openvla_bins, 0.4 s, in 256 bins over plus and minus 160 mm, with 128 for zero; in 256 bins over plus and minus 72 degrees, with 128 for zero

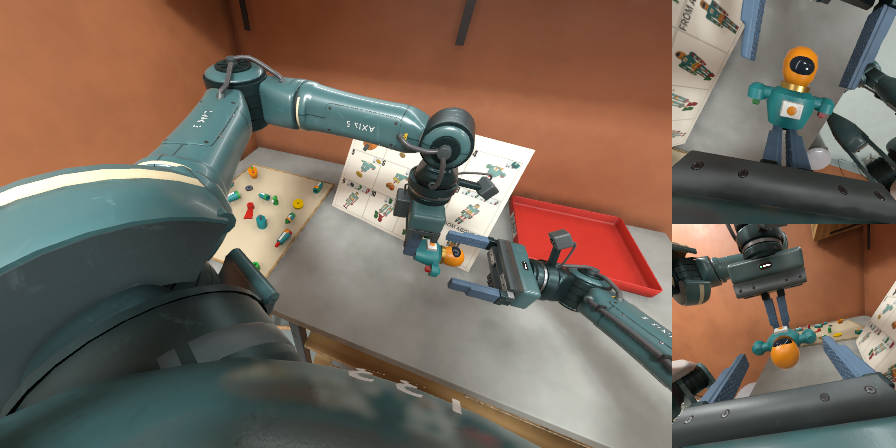R 216 63 470, -96 -24 14, 26 -67 69, 103. L 136 40 475, -3 71 70, -22 68 -70, 7. Base. Head 47 44. Camera 527, 0 -72 -69

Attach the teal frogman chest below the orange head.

126 127 128 128 128 128 255 128 128 128 128 128 128 1 128 128 128 128 128
